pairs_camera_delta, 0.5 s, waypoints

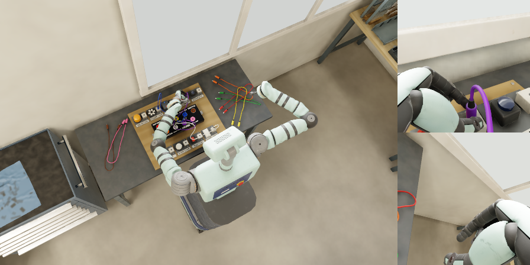R 411 -259 1861, 18 38 91, 20 -92 35, 11, tips 13 23 104, 13 55 105, 5 37 63. L -90 -252 2017, 55 -1 84, 44 85 -27, 8, tips 15 -26 104, 14 -55 105, 5 -38 53. Base. Camera 2694, 7 -33 -94

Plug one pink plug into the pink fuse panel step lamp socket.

R: position x=+0 y=+0 z=+0 grip=-1 thumb thumb_x=+0 thumb_y=+0 thumb_z=+0 index index_x=+0 index_y=+0 index_z=+0 middle middle_x=+0 middle_y=+0 middle_z=+0 | L: position x=-9 y=-3 z=-22 rotation rx=+0.1 ry=-0.3 rz=-0.2 grip=+2 thumb thumb_x=-2 thumb_y=+3 thumb_z=+0 index index_x=-1 index_y=-1 index_z=+0 middle middle_x=+0 middle_y=+1 middle_z=+8 | base forward=+0 left=+0 turn_left=+0.0
